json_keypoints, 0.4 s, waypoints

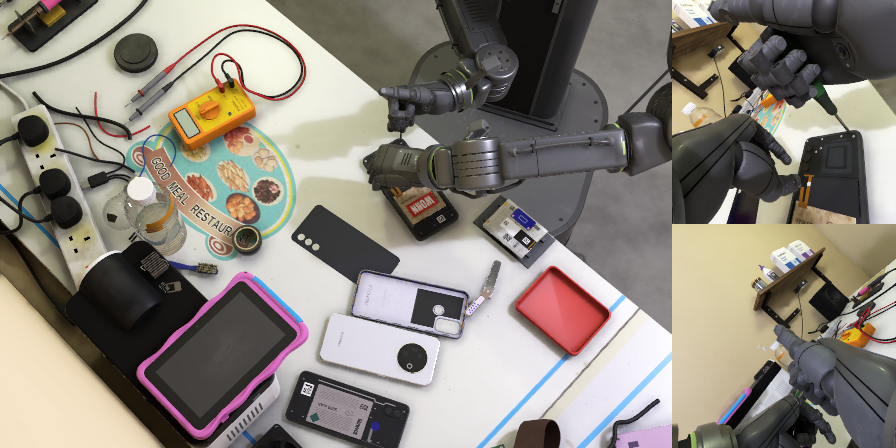R 404 -114 131, 100 -3 9, -4 -99 11, 0, tips 57 79 67, 19 37 50, 4 35 44, -10 35 40, -24 34 48. L 426 -117 38, 0 -20 -98, 0 98 -20, 6, tips 12 -26 104, 13 -52 106, 5 -36 63, -8 -34 56, -18 -33 50. Base. Camera 1045 67 1380, -36 -16 -92, -34 94 -3
{"right": {"points": [284.5, -110.3, 121.1, 404.4, -104.0, 130.2, 403.6, -123.9, 132.4], "thumb": [57.5, 78.5, 67.1], "index": [18.7, 36.5, 49.8], "middle": [4.2, 35.2, 43.8], "ring": [-10.3, 34.8, 39.9], "little": [-23.7, 33.9, 47.5]}, "left": {"points": [425.9, -92.0, 155.1, 425.6, -104.0, 35.0, 425.6, -129.1, 40.3], "thumb": [12.5, -26.0, 104.2], "index": [12.8, -52.2, 105.5], "middle": [5.3, -36.4, 62.8], "ring": [-8.1, -34.0, 55.7], "little": [-18.0, -32.6, 50.1]}, "base": [0.0, 0.0, 0.000]}

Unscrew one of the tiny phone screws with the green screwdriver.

{"right": {"points": [283.3, -112.5, 115.6, 402.9, -102.0, 125.3, 402.8, -121.9, 127.4], "thumb": [54.1, 80.6, 67.1], "index": [18.8, 38.0, 47.3], "middle": [4.0, 37.5, 44.3], "ring": [-10.7, 36.6, 39.1], "little": [-23.8, 34.7, 46.5]}, "left": {"points": [425.9, -92.2, 155.1, 425.5, -103.9, 35.0, 425.6, -129.2, 40.3], "thumb": [12.5, -25.9, 104.2], "index": [12.5, -52.6, 105.1], "middle": [5.2, -36.6, 62.2], "ring": [-8.9, -34.1, 55.3], "little": [-17.9, -32.7, 49.4]}, "base": [0.0, -0.2, 0.000]}
